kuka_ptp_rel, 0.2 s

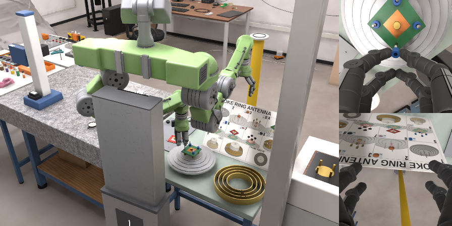R joints 2 25 83 9 111 158 19, 590 -214 344, 0 0 -100, 0 100 0, 100, tips 18 -58 146, 18 58 147, -18 58 147, -18 -58 147. L joints -46 -49 84 74 54 -140 139, 288 -18 144, 0 0 -100, -78 -62 0, 8, tips 18 12 147, 18 -12 148, -18 -5 146, -18 7 146. Torso joints 833. Base. Camera -971 -641 1139, 76 41 -50, 47 -88 -2

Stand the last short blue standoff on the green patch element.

R: GRIP(100.4)
L: PTP_REL {A1 0.06, A2 0.80, A3 -2.14, A4 0.24, A5 -1.51, A6 2.08, A7 -1.57}
L: GRIP(0.0)
